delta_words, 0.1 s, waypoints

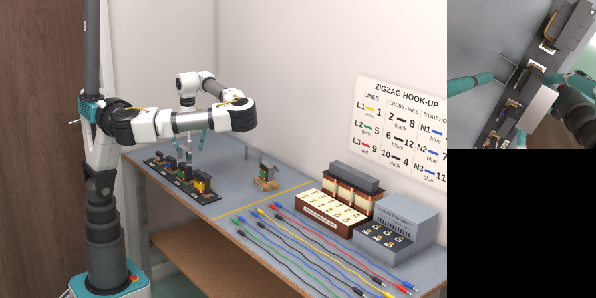R -138 904 1943, 0 100 1, -81 1 -58, 83, tips 0 -53 199, 40 21 200, -39 23 200. Base. Camera 1837, 0 42 91, 100 0 0

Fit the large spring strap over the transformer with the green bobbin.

R right 2 down 18 tipaway 1 tipright 1 close 4t500500500i497500500m503500500 B500500500
